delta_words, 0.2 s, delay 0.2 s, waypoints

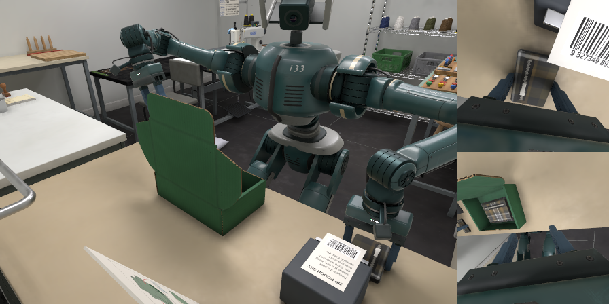R -218 298 858, 26 94 -22, -70 34 63, 65. L 288 488 454, 0 100 -1, -80 1 59, 74. Base. Camera 501, -1 47 88, 100 1 0

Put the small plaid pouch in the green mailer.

R left 1 near 1 tipaway 0 L up 10 close 8 B499500500
